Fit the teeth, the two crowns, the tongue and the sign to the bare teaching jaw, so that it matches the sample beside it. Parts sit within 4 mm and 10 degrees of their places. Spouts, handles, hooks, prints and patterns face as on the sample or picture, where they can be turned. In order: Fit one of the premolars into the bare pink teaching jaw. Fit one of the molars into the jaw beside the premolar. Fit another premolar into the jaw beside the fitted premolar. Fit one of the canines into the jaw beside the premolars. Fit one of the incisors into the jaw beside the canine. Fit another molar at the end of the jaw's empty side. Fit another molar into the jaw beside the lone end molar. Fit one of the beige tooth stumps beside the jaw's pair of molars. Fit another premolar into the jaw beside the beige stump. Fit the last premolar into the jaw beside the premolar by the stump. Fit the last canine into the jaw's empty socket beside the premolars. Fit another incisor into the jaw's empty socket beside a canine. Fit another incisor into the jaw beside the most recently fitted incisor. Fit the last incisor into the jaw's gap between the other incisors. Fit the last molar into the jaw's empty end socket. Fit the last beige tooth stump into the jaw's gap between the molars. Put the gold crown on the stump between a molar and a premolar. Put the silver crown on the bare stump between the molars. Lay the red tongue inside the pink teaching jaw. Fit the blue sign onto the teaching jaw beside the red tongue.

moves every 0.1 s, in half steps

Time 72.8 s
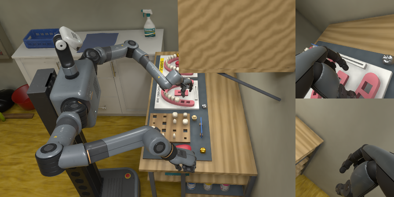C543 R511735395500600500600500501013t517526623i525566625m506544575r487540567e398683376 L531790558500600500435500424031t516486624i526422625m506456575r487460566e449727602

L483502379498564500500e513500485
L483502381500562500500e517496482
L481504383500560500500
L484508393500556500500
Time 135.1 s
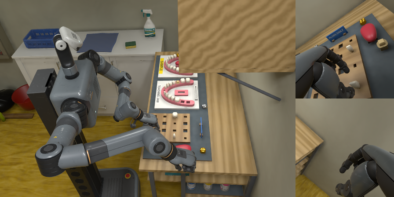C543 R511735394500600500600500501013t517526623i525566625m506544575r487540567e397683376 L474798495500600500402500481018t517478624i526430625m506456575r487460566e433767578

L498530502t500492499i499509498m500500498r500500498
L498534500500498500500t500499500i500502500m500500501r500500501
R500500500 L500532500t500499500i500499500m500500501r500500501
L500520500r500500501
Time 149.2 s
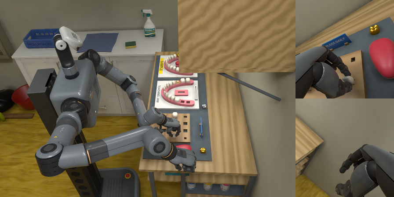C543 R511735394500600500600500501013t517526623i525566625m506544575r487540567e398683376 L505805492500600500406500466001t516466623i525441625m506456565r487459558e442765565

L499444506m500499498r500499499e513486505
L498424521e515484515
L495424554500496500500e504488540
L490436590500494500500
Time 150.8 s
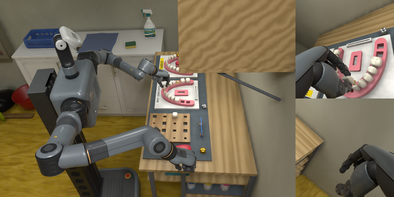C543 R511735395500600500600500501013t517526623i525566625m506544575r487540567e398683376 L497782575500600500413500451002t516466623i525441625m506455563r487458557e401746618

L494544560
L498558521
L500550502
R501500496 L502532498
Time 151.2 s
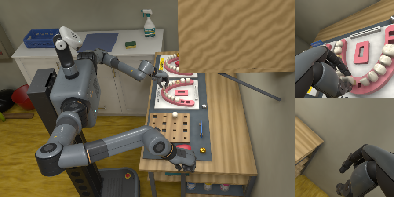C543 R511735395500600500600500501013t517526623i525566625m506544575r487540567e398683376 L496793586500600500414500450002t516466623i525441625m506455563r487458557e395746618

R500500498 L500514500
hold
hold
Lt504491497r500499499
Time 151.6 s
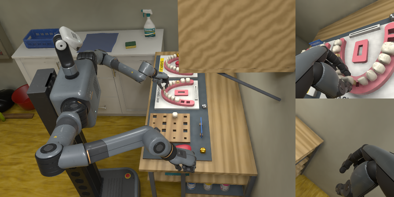C543 R511735394500600500600500501013t517526623i525566625m506544575r487540567e397683376 L496795586500600500414500450002t516466623i525441625m506455563r487458557e395747618

L500500498
L500504498500496502500
L500506498501494504500
L500508500500494502500
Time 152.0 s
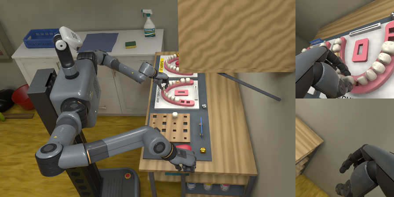C543 R511735394500600500600500501013t517526623i525566625m506544575r487540567e397683376 L496796585499600500415499447002t517466623i525441625m506455563r486457556e396748617

L500510500e504498501
L498512500e502498502
L500510500
L500506500
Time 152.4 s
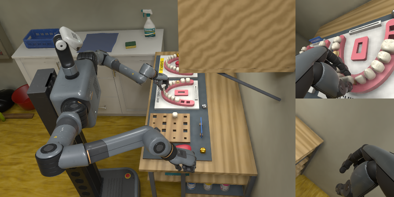C543 R511735394500600500600500501013t517526623i525566625m506544575r487540567e398683376 L496798585499600500416499446002t517466623i525441625m506455563r486457556e396748617

hold
hold
L500512500t503487496i499513495
L500522500i499514495
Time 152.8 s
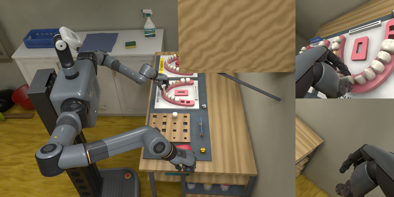C543 R511735394500600500600500501013t517526623i525566625m506544575r487540567e398683376 L496799585499600500416499446002t517466623i525441625m506455563r486457556e396748617

L498526500500498502500
L498526500t503486496
L500524500498498500500
L500520500498498500500
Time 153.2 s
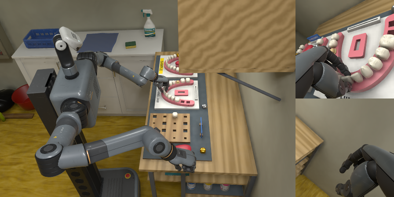C543 R511735394500600500600500501013t517526623i525566625m506544575r487540567e398683376 L496802585499600500416499445001t516466623i525442625m506455563r486457556e396750616

L498518500
hold
L498508502
L498502502
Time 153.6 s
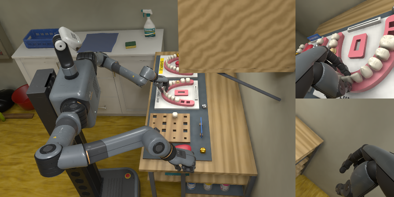C543 R511735394500600500600500501013t517526623i525566625m506544575r487540567e398683376 L496802585499600500417499445001t516466623i525442625m506455563r486457556e396750616

L498500502
hold
L498502500
hold
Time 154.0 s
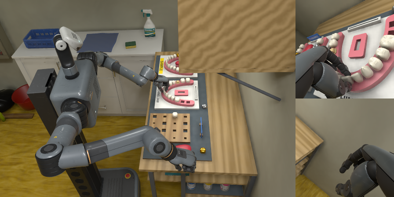C543 R511735394500600500600500501013t517526623i525566625m506544575r487540567e397683376 L496802585498600500417498445001t516466623i525441625m506455563r486457556e396750616

Lt503490497i499511496
L500500500t501497499i500504499
Lt500501500i500499500
Lt500501500i500499500
L500496500t500502500i500498500
L500484500t500502500i500498500
L500470498500502500500t500506500i500494500m500501502r500501502
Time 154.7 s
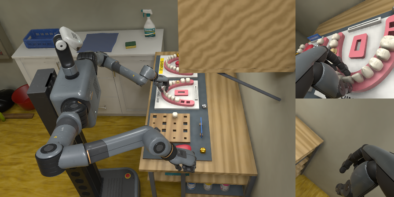C543 R511735394500600500600500501013t517526623i525566625m506544575r487540567e397683376 L496801585498600500417498445005t516468623i525439625m506455563r486457556e396750616

L503458485500516500500t501511500i501489500m500501505r500501505
L508452470502534500500t501516500i502485500m500500506r500501505
L513462456502550500500i501488500m500500506r500501505e512464518
L517478443500560500500m500500506r500501505e516464517
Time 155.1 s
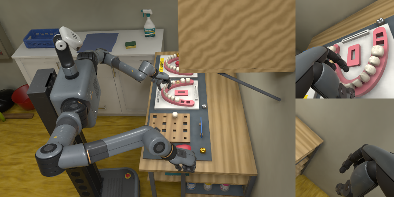C543 R511735394500600500600500501013t517526623i525566625m506544575r487540567e398683376 L497792579498600501406499466026t517483623i526424625m506456569r487458561e398744619

L518490439498566498500m500501505r500501505
L518496439498568498500i500499500
L518498441500566498500m500500502
L518498441500566498500
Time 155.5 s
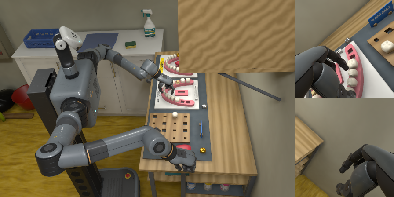C543 R511735394500600500600500501013t517526623i525566625m506544575r487540567e398683376 L501790566499600501401499515030t517486623i526422625m506456574r487459566e403739621

L518500441498566500500
L518500441498566500500
L518500441498566500500
L518500441498566500500
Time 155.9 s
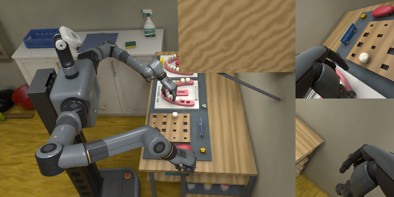C543 R511735394500600500600500501013t517526623i525566625m506544575r487540567e398683376 L504790555500600501417499556030t517486623i526422625m506456575r487459566e414735621

L518500439498566498500
R500500500 L518500439500566498500
L517504443500564500500
L516508448500560500500
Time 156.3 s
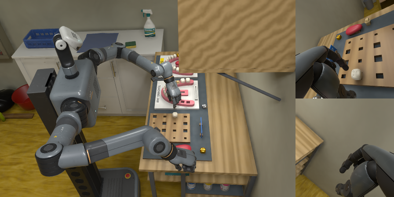C543 R511735394500600500600500501013t517526623i525566625m506544575r487540567e398683376 L509791540500600500460500592030t517486623i526422625m506456575r487459566e429736614

L513518456500550500500
L511524467500538500500
L504526481498522500500
L501522494
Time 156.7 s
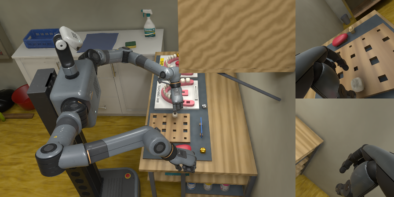C543 R511735394500600500600500501013t517526623i525566625m506544575r487540567e397683376 L511796532500600500489500599030t517486623i526422625m506456575r487459566e438739606

L500514500
hold
hold
hold
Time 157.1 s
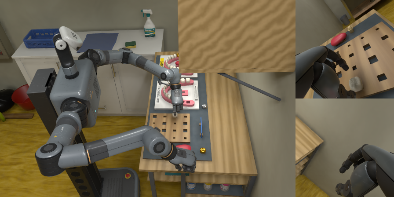C543 R511735395500600500600500501013t517526623i525566625m506544575r487540567e398683376 L511797532500600499489501599030t517486623i526422625m506456575r487459566e438740605

L498518500t500495501i499505500
L498532502
L500536502t500495500i499505500
L500530500t500495500i499505500
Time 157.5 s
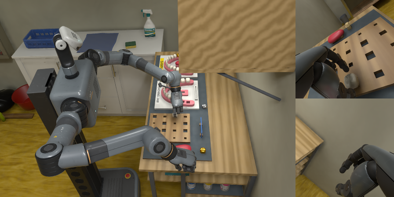C543 R511735395500600500600500501013t517526623i525566625m506544575r487540567e398683376 L511803532500600499489501599024t517481624i526426625m506456575r487459566e438742604

L500522498t500496500i499505500
L500510500t500496500i499506500
Lt500496500i499506500
Lt500495500i499506500
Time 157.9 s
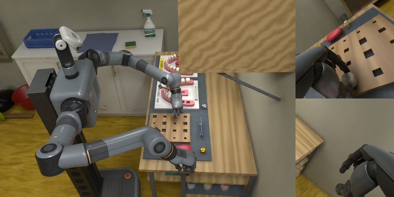C543 R511735394500600500600500501013t517526623i525566625m506544575r487540567e398683376 L511806532500600499489501599016t517477624i525432626m506456575r487459566e438744603

Lt500498499i500503499
Lt501494499i500506498m500500499r500500499
L500488500t501491498i499510497m500500497r500500497
L500468502t501489498i499511497
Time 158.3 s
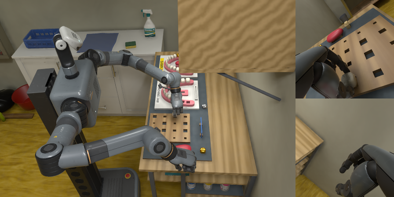C543 R511735394500600500600500501013t517526623i525566625m506544575r487540567e398683376 L511804532500600499489501599015t516476624i525434625m506456573r487459564e438743604

L506438507t501489498i499511497m500500497r500500497
L516418517500502500500i499511497m500500497r500500497
L544422544500504500500t502489498m500500497
L571442573500506500500m500500497r500500497
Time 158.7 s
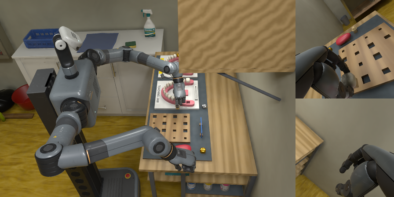C543 R511735394500600500600500501013t517526623i525566625m506544575r487540567e398683376 L518788539500600500491500600015t516476624i525434625m506456569r487459561e440737606

L583472585500506500500
L581500581500506500500t503489498m500500497r500499497
L562524562
L539540541502502500500
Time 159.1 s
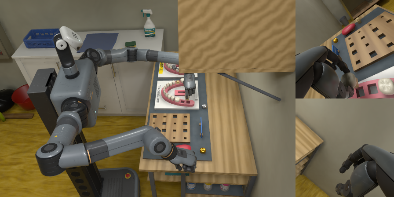C543 R512735395500600500600500501013t517526623i525566625m506544575r487540567e398683376 L533790555500600499494501600015t516476624i525434625m506456566r487458558e449734599

L517538521502502500500m500500497r500499498
L506526507
L500514502
hold
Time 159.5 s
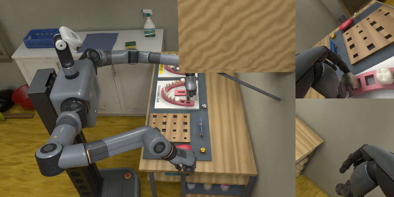C543 R511735394500600500600500501013t517526623i525566625m506544575r487540567e398683376 L535795557500600499495501600015t516476624i525434625m506456564r486457556e451735595

hold
hold
L500500498502498500500
L498502498502496502500
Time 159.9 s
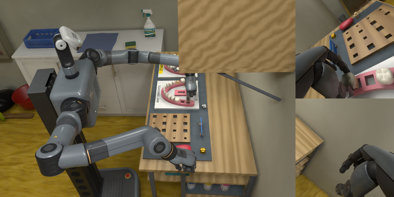C543 R511735394500600500600500501013t517526623i525566625m506544575r487540567e398683376 L535795556500600500494500600015t516476624i525434625m506456564r486457556e451735595

L498506498502494502500
L498508498
L498508498500498500500
L498510500500498500500
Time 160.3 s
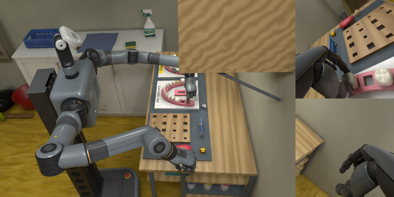C543 R511735394500600500600500501013t517526623i525566625m506544575r487540567e398683376 L534796556499600501492499600015t516476624i525434625m506456564r486457556e450736595

L500512500
L500510500
hold
hold
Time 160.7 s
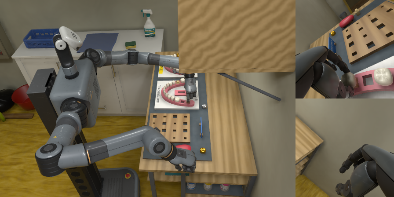C543 R511735394500600500600500501013t517526623i525566625m506544575r487540567e398683376 L534798556500600501491499600015t516476624i525434625m506456564r486457556e450737595

hold
L500512500t503485497i499514496m500499500
L500522500t503484496i498515495
L498528502
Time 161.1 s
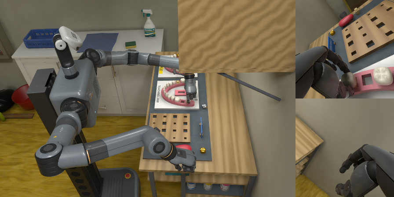C543 R511735394500600500600500501013t517526623i525566625m506544575r487540567e398683376 L534800556500600501491499600014t516476624i525434625m506455564r486457556e450737594

L498530502500498500500
L500526502
L500522502
L500518502
